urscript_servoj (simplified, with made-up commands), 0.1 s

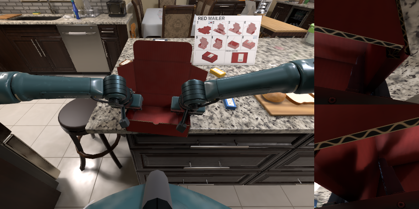R joints 100 31 -114 112 -120 71 -82, 495 -111 942, 49 -7 -87, 14 99 0, 39. L joints 92 35 -104 110 -123 68 -104, 515 104 947, 50 -6 -86, 13 99 1, 9. Torso joints 413. Base. Head 0 43. Camera 112 0 1346, 73 0 -68, 0 -100 0
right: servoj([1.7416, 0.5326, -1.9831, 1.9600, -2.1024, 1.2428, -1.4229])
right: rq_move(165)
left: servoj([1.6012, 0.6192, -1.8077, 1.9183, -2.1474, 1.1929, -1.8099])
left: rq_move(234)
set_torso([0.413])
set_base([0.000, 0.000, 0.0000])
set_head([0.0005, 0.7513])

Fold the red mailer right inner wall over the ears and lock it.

right: servoj([1.7407, 0.5395, -1.9851, 1.9623, -2.1111, 1.2394, -1.4214])
right: rq_move(181)
left: servoj([1.6024, 0.6184, -1.8090, 1.9184, -2.1477, 1.1963, -1.8123])
left: rq_move(255)
set_base([0.000, 0.000, 0.0001])
